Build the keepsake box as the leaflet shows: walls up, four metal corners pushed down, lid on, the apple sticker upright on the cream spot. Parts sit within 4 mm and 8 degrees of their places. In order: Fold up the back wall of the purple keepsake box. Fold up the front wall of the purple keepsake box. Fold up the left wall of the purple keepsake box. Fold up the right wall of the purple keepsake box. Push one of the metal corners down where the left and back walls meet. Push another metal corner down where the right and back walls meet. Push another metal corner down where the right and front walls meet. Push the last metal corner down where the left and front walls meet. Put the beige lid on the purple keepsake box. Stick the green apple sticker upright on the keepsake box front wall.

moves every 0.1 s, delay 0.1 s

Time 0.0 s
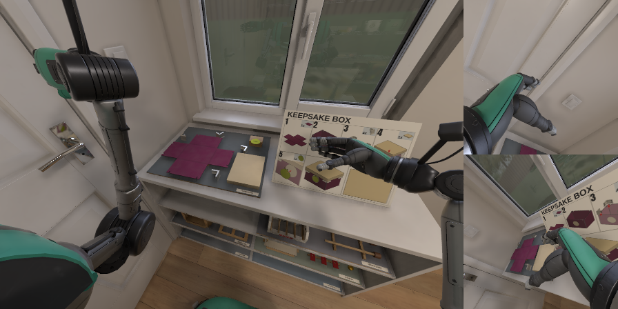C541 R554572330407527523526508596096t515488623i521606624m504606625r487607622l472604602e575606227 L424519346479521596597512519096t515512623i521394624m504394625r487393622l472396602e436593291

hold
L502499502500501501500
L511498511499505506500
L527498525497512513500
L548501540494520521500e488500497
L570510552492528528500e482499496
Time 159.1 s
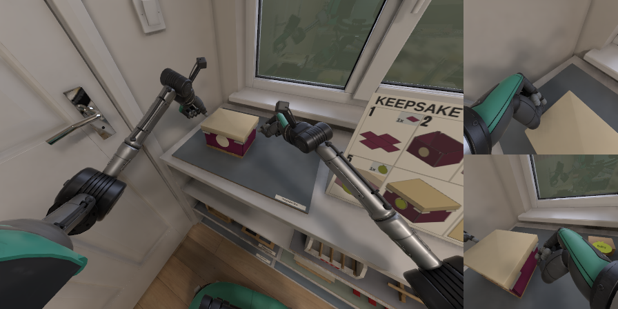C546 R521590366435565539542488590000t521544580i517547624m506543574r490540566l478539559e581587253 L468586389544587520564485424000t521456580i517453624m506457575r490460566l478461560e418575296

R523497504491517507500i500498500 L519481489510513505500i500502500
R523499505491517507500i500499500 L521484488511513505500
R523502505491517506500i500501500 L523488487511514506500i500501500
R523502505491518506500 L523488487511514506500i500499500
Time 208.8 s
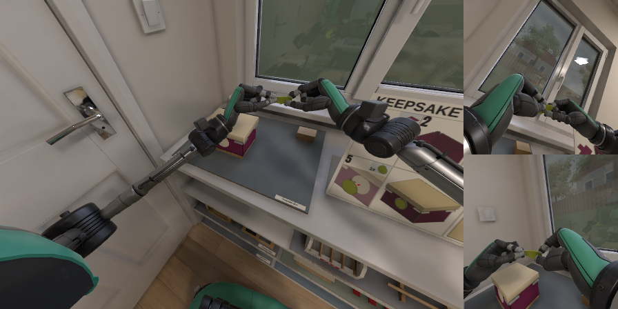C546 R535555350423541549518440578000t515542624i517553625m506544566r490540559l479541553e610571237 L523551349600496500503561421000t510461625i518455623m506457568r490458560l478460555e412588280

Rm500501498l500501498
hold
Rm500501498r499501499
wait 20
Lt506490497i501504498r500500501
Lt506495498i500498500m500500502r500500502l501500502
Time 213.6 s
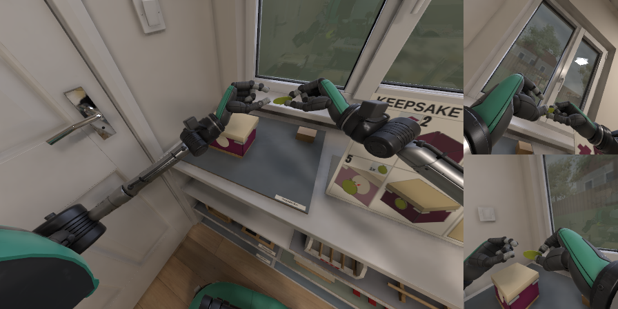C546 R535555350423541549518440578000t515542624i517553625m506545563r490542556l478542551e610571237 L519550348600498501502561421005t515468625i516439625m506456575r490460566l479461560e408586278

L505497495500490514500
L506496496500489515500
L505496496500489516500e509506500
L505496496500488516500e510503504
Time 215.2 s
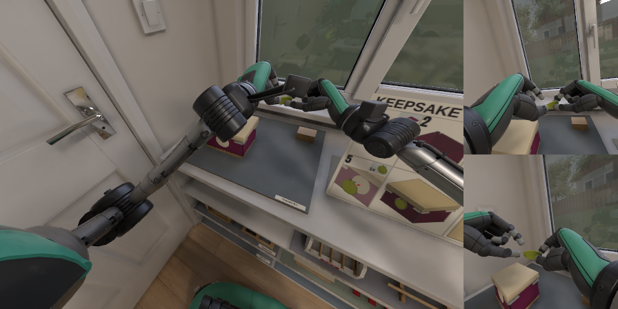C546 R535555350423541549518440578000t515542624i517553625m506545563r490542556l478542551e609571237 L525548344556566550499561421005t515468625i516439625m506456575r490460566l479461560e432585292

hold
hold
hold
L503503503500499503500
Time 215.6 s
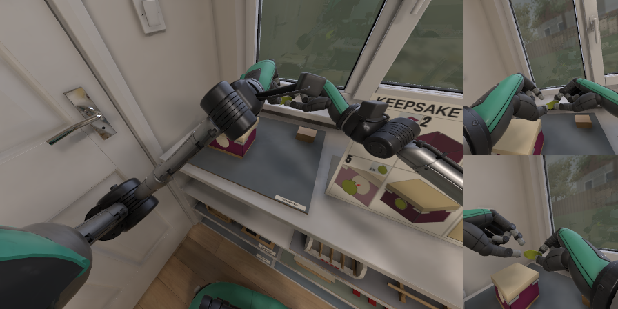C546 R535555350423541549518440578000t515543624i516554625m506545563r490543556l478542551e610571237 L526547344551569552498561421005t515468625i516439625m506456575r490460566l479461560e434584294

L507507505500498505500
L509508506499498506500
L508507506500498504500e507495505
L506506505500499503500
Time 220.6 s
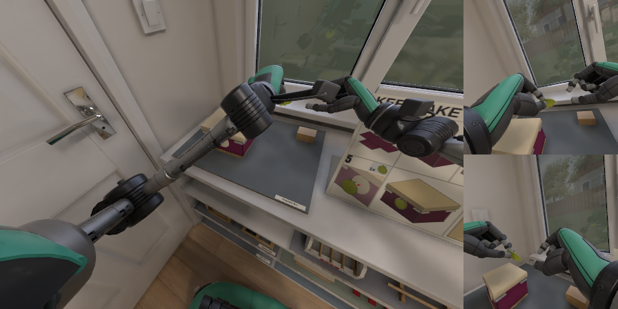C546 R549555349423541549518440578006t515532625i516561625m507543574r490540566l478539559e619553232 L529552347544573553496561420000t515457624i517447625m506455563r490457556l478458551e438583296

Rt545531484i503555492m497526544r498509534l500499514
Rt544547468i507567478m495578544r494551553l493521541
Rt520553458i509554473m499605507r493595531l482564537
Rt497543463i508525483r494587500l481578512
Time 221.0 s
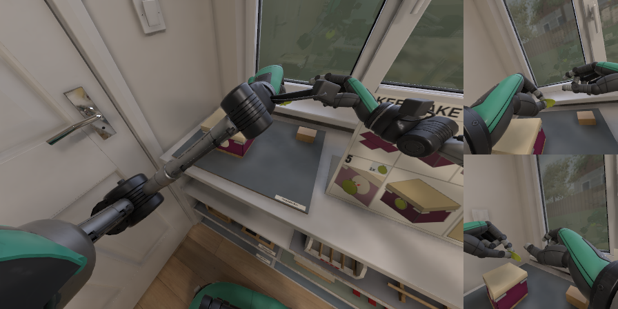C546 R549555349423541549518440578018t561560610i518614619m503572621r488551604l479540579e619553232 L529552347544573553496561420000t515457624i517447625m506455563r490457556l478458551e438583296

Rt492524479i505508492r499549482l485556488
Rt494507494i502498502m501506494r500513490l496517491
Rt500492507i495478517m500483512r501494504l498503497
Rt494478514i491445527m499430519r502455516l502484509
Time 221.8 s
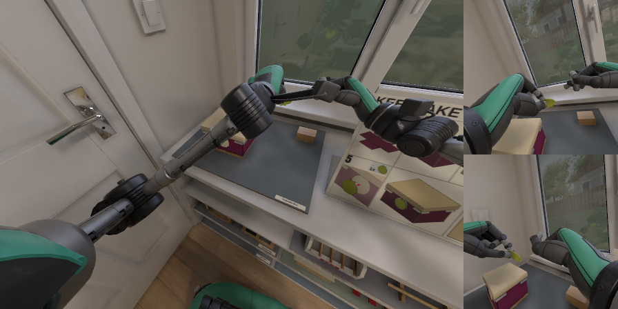C546 R549555349423541549518440578000t542568588i516563628m505551598r488551601l468557598e619553232 L529552347544573553496560420000t515457624i517447625m506455563r490457556l478458551e438583296

Ri500497499m500498493
Rm500500494r500500497l501500495
R494497503499500498500t498498498m500500496 L493504501502501500500
R483492509497499495500 L481511504506501500500
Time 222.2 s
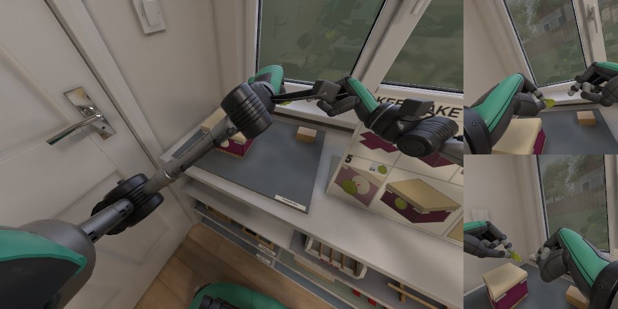C546 R549555349423541549518440578000t522545581i517548625m506543576r490540567l477539561e619553232 L529552347544573553496561420000t515457624i517447625m506455563r490457556l478458551e438583296

R470494515496499493500e489503527 L467518507509502499500
R461503521494499491500e482506535 L458523508511502499500
R457514524494499490500e477510538 L455525508512502499500
R457518524494498489500e473508539 L456525508513502499500
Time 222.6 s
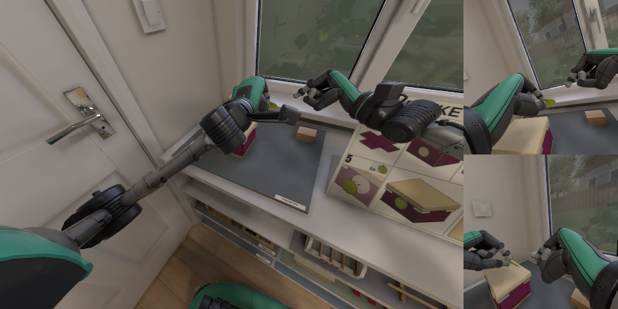C546 R539554354427550546512443581000t521544580i517548625m506544575r490540566l478538560e615554241 L518558350546566559495568427000t515457624i517447625m506455563r490457556l478458551e422585289

R457521523494499489500e471506538 L456526508513503499500
R457521524493499489500e469502538 L456526509513503499500
R457520524494499490500e466498537 L456526509513503499500
R457522524494499490500 L457526509513503499500
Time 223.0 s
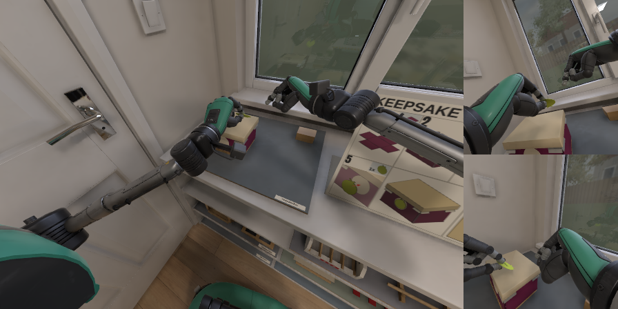C546 R522563364434564539502449586000t521544580i517548625m506544575r490540566l478538560e604556257 L501568353549554569494580441000t515457624i517447625m506455563r490457556l478458551e399583273

R457521524494499490500 L461523508512503499500e490511456
R457522524493499489500 L468521506509502499500e503520460
R461522522494499490500 L478515504506501499500e509520470
R468520518496499492500 Le508512484
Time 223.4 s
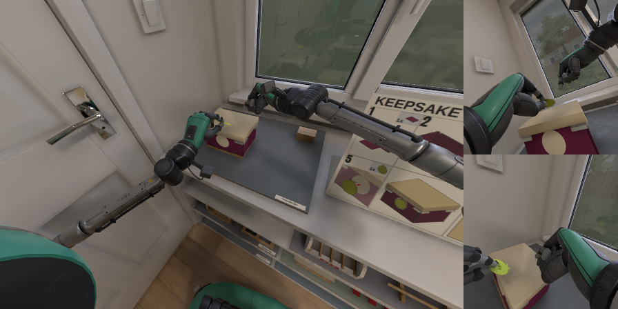C546 R505572373443576532493458590000t521544580i517548625m506544575r490540566l478538560e588554270 L485576357552542574493589455000t515457624i517447625m506455563r490457556l478458551e394585256

R479516512497500495500
R490508505499500497500 L501498500
Lt503491496
R501500500
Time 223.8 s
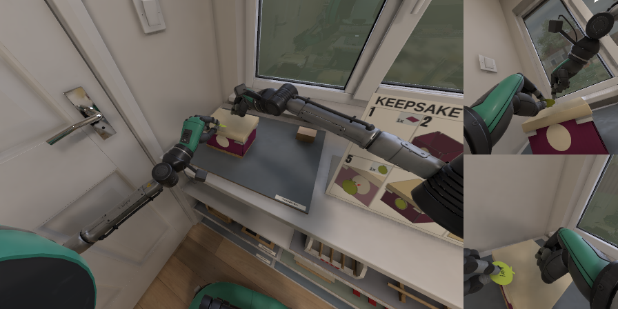C546 R496578378449582527489463592000t521544580i517548625m506544575r490540566l478538560e576552276 L483578357553540575493590457000t515457624i517447625m506455563r490457556l478458551e396588252

hold
R500501500 L499501500
R500509500501500501500 L499510500501499499500
R501517500501500502500 L498520500502499497500e530528476
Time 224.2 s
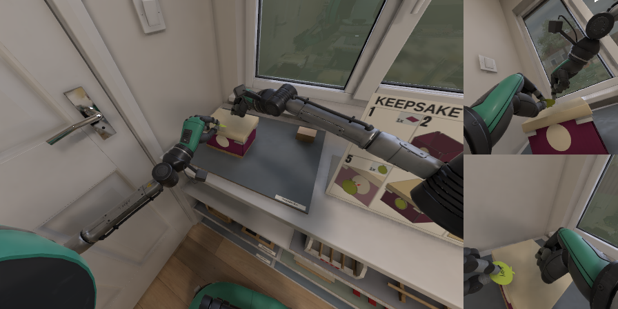C546 R496579378450582528489462592000t521544580i517548625m506544575r490540566l478538560e576552276 L483578357553540575493590457000t515458623i517447625m506455563r490457556l478458551e396589252

R501520500 L498528501502498497500e530526477
R501515500 L498529501501499497500e510508492
L500528501
R500506500 L500529501501500499500
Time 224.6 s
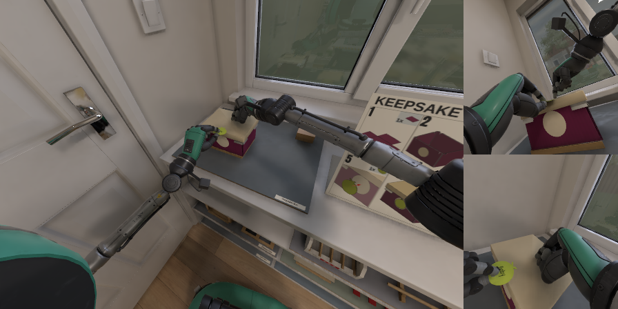C546 R496585378448580528490461591000t521544580i517548625m506544575r490540566l478538560e576556275 L482587358552536577498591459000t515457623i517446625m506455563r490457556l478458551e404596245

L500526503
L501522504501500500500
L502517505
L503513505
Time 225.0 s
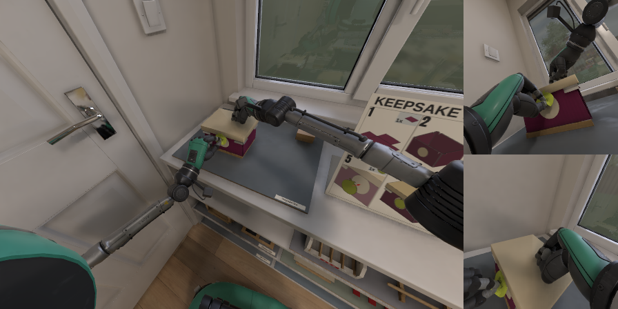C546 R496585379448580529490460591000t521544580i517548625m506544575r490540566l478538560e576556275 L482597358553534578499592460000t516458623i517447625m506455563r490457556l478458551e401593250

hold
Ri500499500 L501503502
Ri500498499
hold
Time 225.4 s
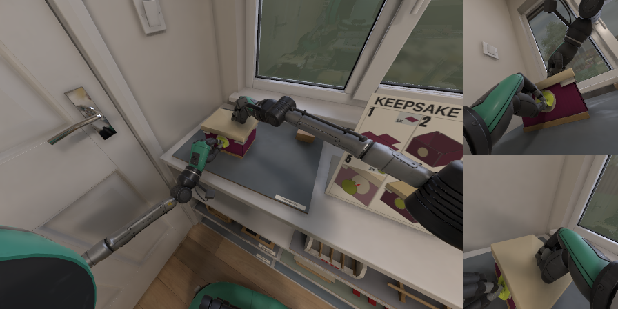C546 R496585379448580529490460591000t521544580i517549625m506544575r490540566l478538560e576556276 L483601359553534578499592461000t516458624i517447625m506455563r490457556l478458551e401593252

Ri499499500
R500505500i499501500
Ri499500500 L500501502
Ri500498499 L500502504500500500500
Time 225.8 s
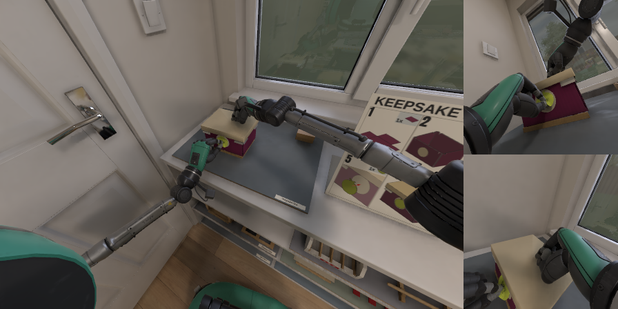C546 R496585379448580529490460591000t521544580i517549625m506544575r490540566l478538560e576556276 L483601359553534578499592461000t516458624i517448625m506455563r490457556l478458551e401593252

Ri500499500 L500502505
Ri500497499 L501503505
L501503505t502488496i501507497
hold
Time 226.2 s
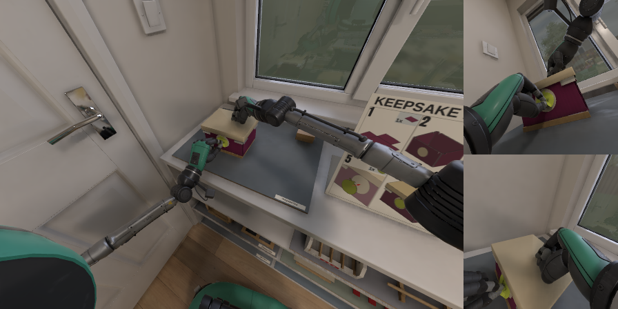C546 R496585379448580529490460591000t521544580i517550625m506544575r490540566l478538560e576556276 L483601360553534578499592461000t516459624i517448625m506455563r490457556l478458551e401593253

L501501503
hold
Ri500495498
hold
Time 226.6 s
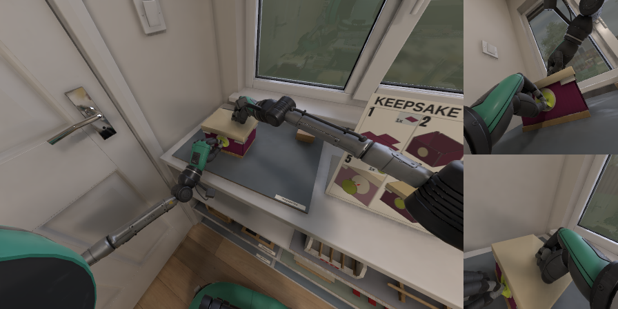C546 R496585379448580529490460591000t521544580i517550625m506544575r490540566l478538560e576556276 L483602360553534578499592461000t516459624i517449624m506455563r490457556l478458551e402593253

Ri501495498 L501501503
L502500504
L502500505
Ri501494498 L503500506i500506498
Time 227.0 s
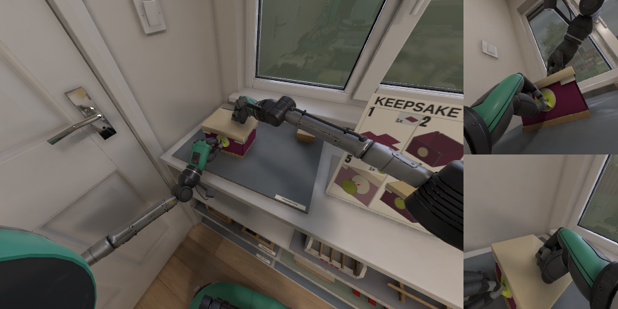C546 R496585379448580529490460591000t521544580i517550625m506544575r490540566l478538560e576556276 L483601361553534578499592461000t516460624i517449624m506455563r490457556l478458551e402593253

L502500505500500500500
hold
hold
Ri501493497 L500500501
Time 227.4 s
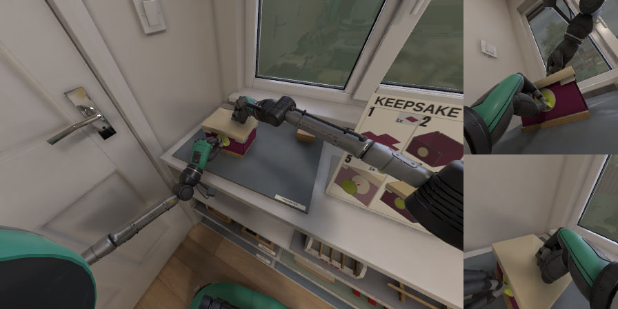C546 R496585379448580529490460591000t521544580i517550625m506544575r490540566l478538560e576556275 L484601361554534577499592461000t515460624i517449624m506455563r490457556l478458551e402594254

L499500500
Ri501492497 L499499500499500499500
Ri500495498 L499498501499500498500
L500498503499500498500
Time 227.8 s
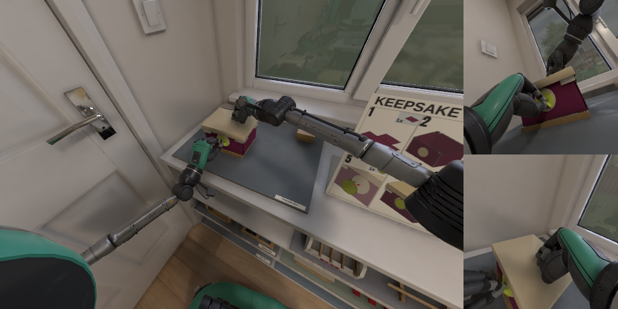C546 R496585379448580529490460591000t521544580i517550625m506544575r490540566l478538560e576556275 L483601361554534577499592460000t515459624i517449624m506455563r490457556l478458551e402593254

Ri501494498 L501499504
Ri501494498
Li501504498
Ri501492497 L501500502
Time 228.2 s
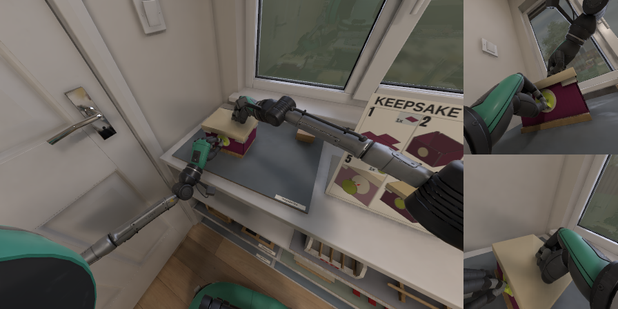C546 R496585379448580529490460591000t521544580i517551625m506544575r490540566l478538560e576556275 L484601362554533577501592460000t515460624i517449624m506455563r490457556l478458551e402593254

hold
Ri501491496
Ri502490496 L501501501t501493498i500502500
L501503499t499500500i499500500
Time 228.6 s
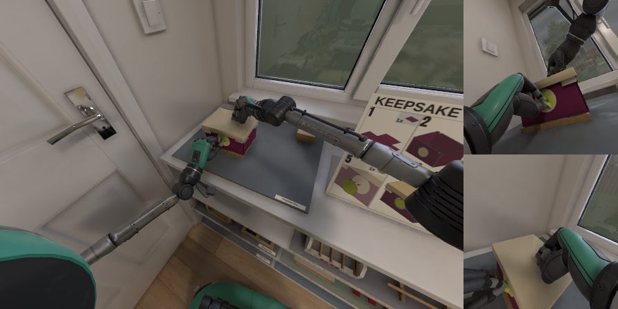C546 R496585379448580529490460591000t521544580i517550625m506544575r490540566l478538560e576556275 L484601362554533577501592460000t515460624i517449624m506455563r490457556l478458551e402594254

L501505499t500501500i500499500
Ri502489495 Lt501501500i500498500
L501503500t501502500i500498500
Lt501503500i500497500
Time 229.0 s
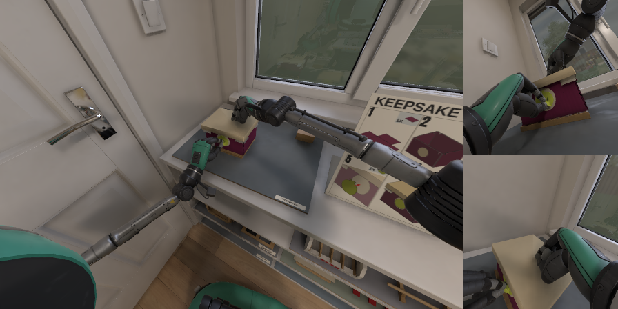C546 R496585379448580529490460591000t521544580i518547624m506544575r490540566l478538560e576556275 L484602361554533577501592460000t514461625i517448624m506455563r490457556l478458551e402594254

Ri501488495 Li499496500
Lt500502500
Ri502488494 Li499496501
Ri502492496 Lt500501499i499496501
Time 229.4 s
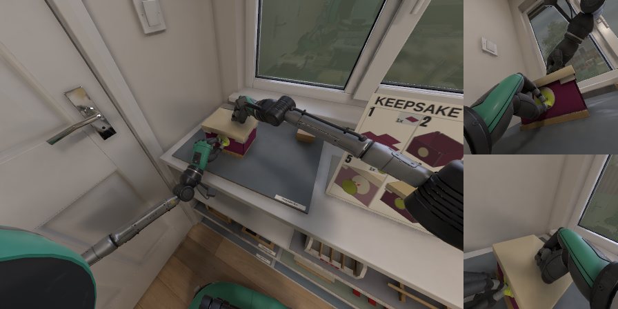C546 R496585379448580529490460591000t521544580i518543623m506544575r490540566l478538560e576556275 L484602361554533577501592460000t515464625i517447623m506455563r490457556l478458551e403594254

Ri501493496 Li500495501
Ri502493496 Li500495502
Ri501493497 L500500501
Ri500495498 Li498492502m500501512r501503510l501503509
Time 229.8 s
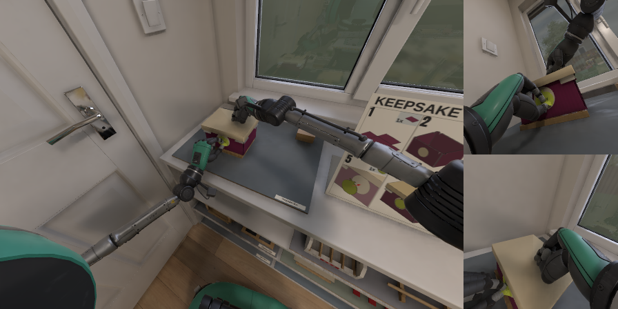C546 R496585379448580529490460591000t521544580i519541622m506544575r490540566l478538560e576556275 L484602361554533577501592460000t516465624i517446623m506455563r490457556l478458551e402594254

Lt500495499i499498500m500502511l501503508
Ri500497498 Lt501491498i500503499m500501505r500501505l501501504
Ri500497498 Lt501489497i501506498m500500497r500500497l501499498
Ri500498499 Lm500500497r500500497
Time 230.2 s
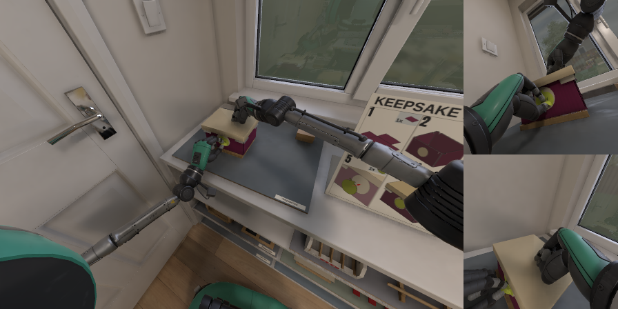C546 R496585379448580529490460591000t521543581i518542622m506544575r490540566l478538560e576556276 L484602361554533577501592460000t516461623i517445623m506457572r490460564l479461558e402594254

Ri500499499 L500500500501500503500m500500497r500500497l500500498
L500498500503500506500t500496499i500503500m500500497r500500497l500500498
L500497500504500507500m500500497l500500498
L500497500504500506500t500497499i500502499m500500497r500499497l500499498
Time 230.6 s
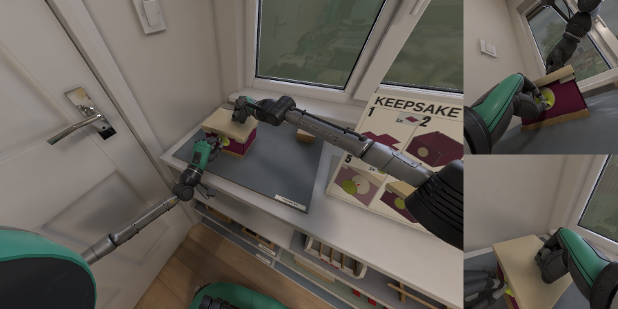C546 R496584379448580529490460591000t521544580i518542622m506544575r490540566l478538560e576556275 L484602361553534578497592461000t516459623i517446623m506457568r490460560l479460555e402593254

L500498501502500504500t500497499i500499500l500499498
Ri500498499 Lt500498500i500498501m500499499
Ri500497499 Lt500500501i500497501m500499501r499499501l500500501
Li499497501m500500503r499500503l500501502
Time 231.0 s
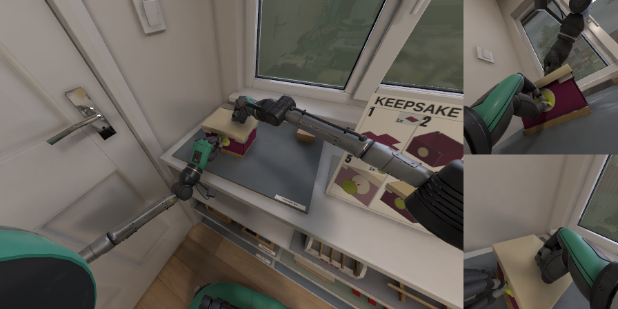C546 R496584379448580529490460591000t521544580i518542622m506544575r490540566l478538560e576556275 L484601361551535579491593465000t516460623i517446623m507456565r490459557l478459552e401593255

Ri500496498 Lt500501500i499496501m500500504r500500504l501501503
L500503500i500499501m500500501r500500501l500500501
L500506500t500499500i500501500m500500498r500500498l500499498
L500508499t500500499i500500499m500500498r500500498l500500498e503503498
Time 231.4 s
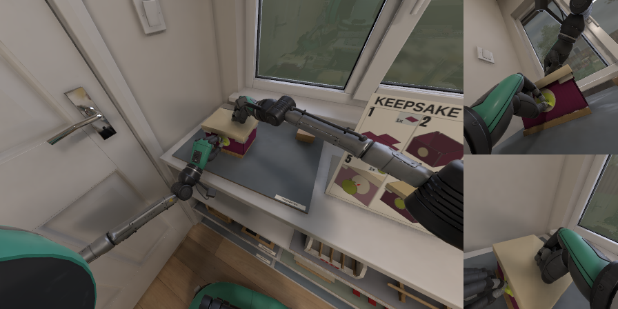C546 R496584379448580529490460591000t521544580i518542622m506544575r490540566l478538560e576556276 L484601361551534579492593465000t516461624i517445624m507456568r490459561l479460555e401593255

Ri501496498 L500507500t500501500i500499500m500500498r500500498l500500499e503503498
Ri501495498 L500506500t500503500i500497500e502502499
L500504500t500503500i500497500e500500501
L500504500t499511501i499490501m500500502r500500502l500500502
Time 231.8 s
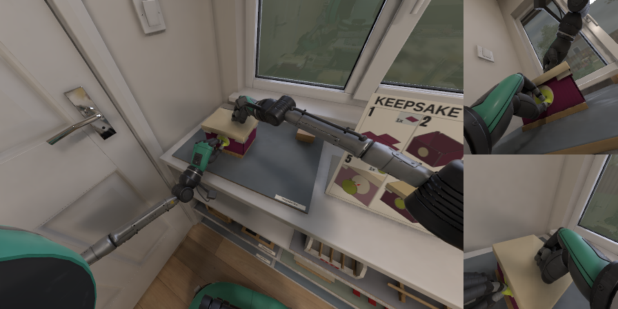C546 R496584379448580529490460591000t521544580i519542622m506544575r490540566l478538560e576556275 L484604361551534579492593465000t516461624i517444624m507456566r490459558l478459553e402593254

Lt499514501i499487502m500502504r500500504l501502503
L500503499t498515501i498485502m500502504r500501503l501501503
Ri500496498 L500500501t499505500i498486502m500501504r500500502l501501504
Lt500499500i498487502r500500502
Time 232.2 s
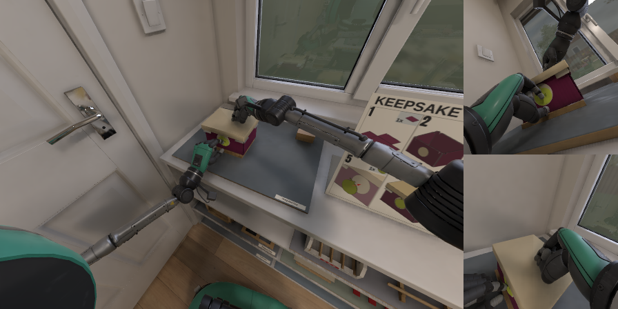C546 R496584379448580529490460591000t521544580i519541622m506544575r490540566l478538560e576556276 L484605360551535579492593464011t515474624i516437624m507458569r490459561l478461556e402593254

Ri500497498 Li497488502m500500502r500500502
Li497488502m500500502r500500502l500500501
Li498488501r500500502l500500501
Lm499499502r500500502
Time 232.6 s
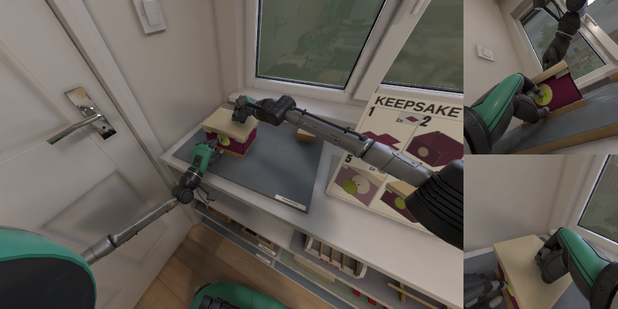C546 R496584379448580529490460591000t521544580i518543622m506544575r490540566l478538560e576556276 L484605360551535579491593464013t515473624i515433625m507458572r490459564l479461559e402593254

hold
Ri501494497 Lt500497500i499496501r500501501
L503496502498499504500t500495500i500506501m500499501
Ri501493497 L505493501495499508500t500495500i501509501
L507493500493499510500t500495500i501508501
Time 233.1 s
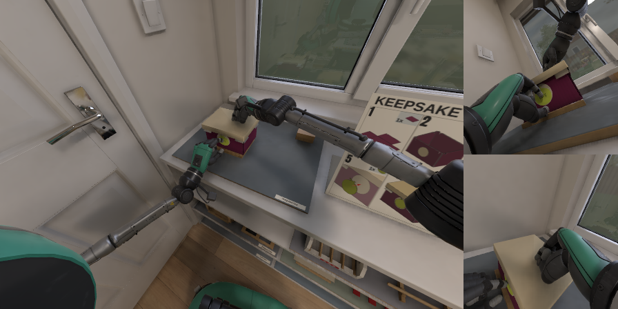C546 R496584379448580529490460591000t521544580i518543622m506544575r490540566l478538560e576556275 L484605360550536579490593464010t515471624i515433625m506457574r490460566l479461560e402593254

Ri501493497 L510493500493500509500t500496500
L509494498494500509500t500496499i500502499m500500499e562535461
L507495498496500508500t501491497i501505498m500500497r500499498l500500498e578533461
L502501499495499507500t500499500i500496501m500501500r500499500l501500500e577522469
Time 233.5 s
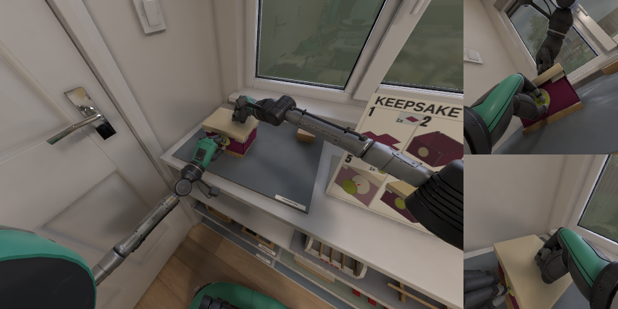C546 R496584379448580529490460591000t521544580i518542622m506544575r490540566l478538560e576556275 L487602360545548575479587456000t515465624i516445625m506456574r490460566l479461560e415603243

L500506499497500504500t499502501m500500501r500500501l500500501
Ri501495497 L497512500i499496502l500500501
L493514504i499498501e475496507
L489511507e467493513
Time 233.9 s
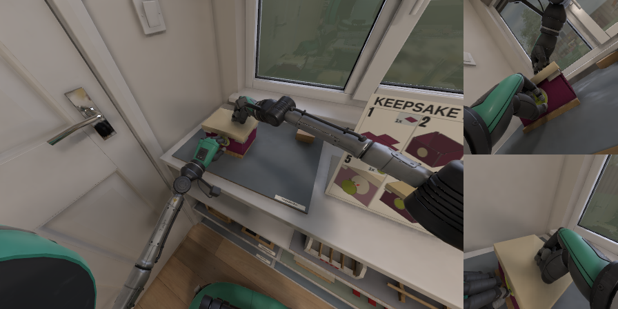C546 R496585379448580529490460591000t521544580i518542622m506544575r490540566l478538560e576556276 L487604359541555573473584452000t515464624i516442625m506456574r490460566l479461560e432608236

L486505509e471493513
L486498509i499498500e482495509
L489491507e500500503
L493488503i499497500e512504498
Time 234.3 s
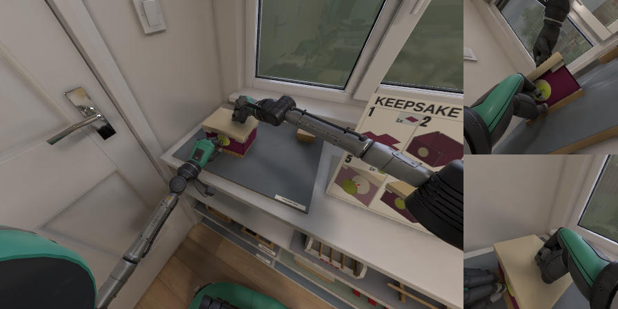C546 R496584379448580529490460591000t521544580i518542622m506544575r490540566l478538560e576556275 L482606362541554573473584452000t515465624i516443625m506456574r490460566l478461560e422605240

Ri501494497 L495489496e511503491
L495494489e503500487
Ri501493497 L496497490i500501500e498499489
Li500501500e498500495
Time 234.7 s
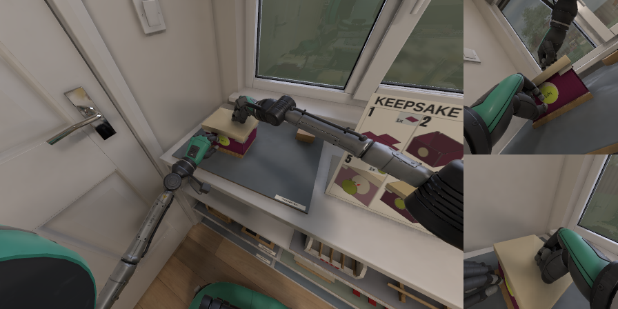C546 R496585379448580529490460591000t521544580i518542622m506544575r490540566l478538560e576556275 L479602361541555573473584452001t515465624i516441625m506456575r490460566l478461560e425606237

R499506499
Ri500492496 L500500501
Ri500494497
R499499499 L497497496t500505500i499495500
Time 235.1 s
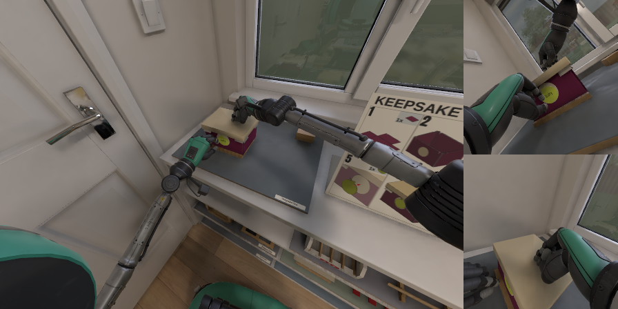C546 R496585379448580529490461591000t521544580i520540621m506544575r490540566l478538560e576556275 L479602360541555573473584452001t515465624i516442625m506456575r490460566l478461560e424606236

R501485499i502493496 L494491488t500511500i499489500
R507471494i502494497 L492481481t500511500e503498480
R517461483501499500500i499501501 L492469478e503498481
R524465476i498506503 L494465480e501498486
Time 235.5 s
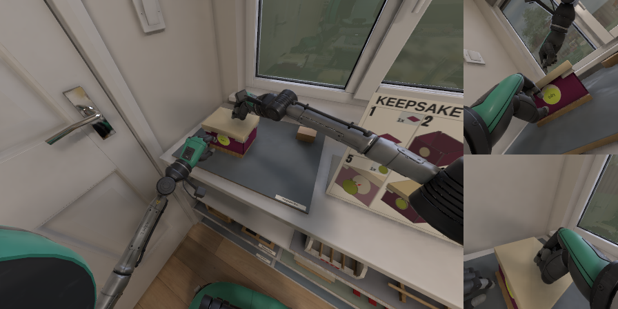C546 R497579377448581528490461592000t521543581i519536619m506544575r490540566l478538560e578553275 L477598355541555573474584452014t515473624i515433625m506456575r490460566l478461560e425606231

R525473476i499507503 L496470485i500499500e502499491
R518481482i499506502 L497479491e503500495
R509491491 L498490496e502500498
Ri499503501 L499497499e501500500
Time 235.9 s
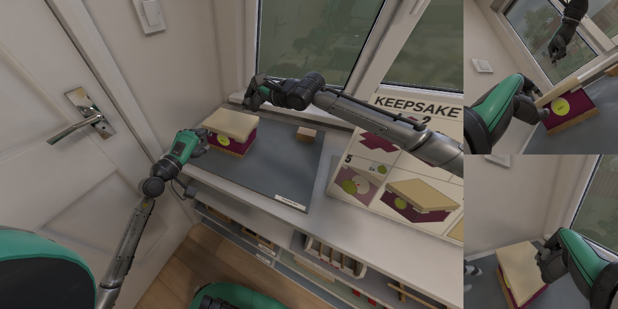C546 R506568369448580529490460591000t521544580i518544623m506544575r490540566l478538560e590550270 L475587349541555573473584452018t515476624i515431625m506456575r490460566l478461560e426605227

Le500500501
Ri500501501
R500500499
hold
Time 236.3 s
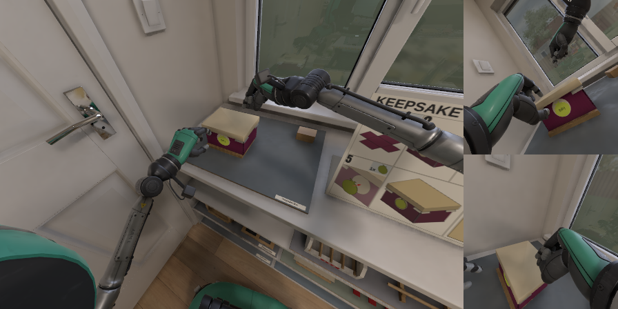C546 R506567369448580529489461591000t521544580i517548624m506544575r490540566l478538560e591550269 L474586349541555573474584452018t514477624i515431625m506456575r490460566l478461560e427605227

hold
hold
hold
hold
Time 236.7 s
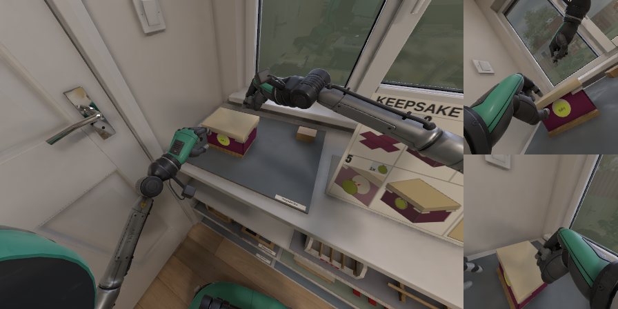C546 R506567368448580528489461591000t521544580i518546624m506544575r490540566l478538560e591550269 L474586349541554573474584452018t514477624i515431625m506456575r490460566l478461560e426605227

hold
hold
hold
hold
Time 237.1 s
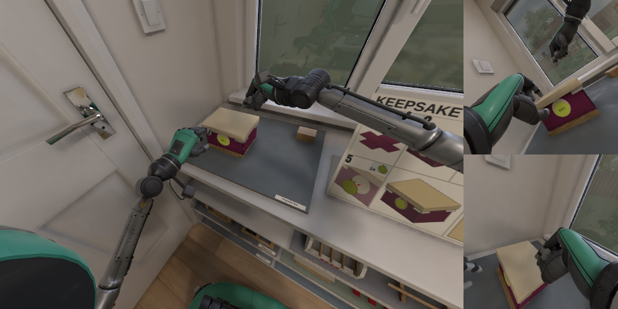C546 R506567368448580528489461591000t521544580i518546624m506544575r490540566l478538560e591550269 L474586349541554573474584452018t514477624i515431625m506456575r490460566l478461560e426605227

done
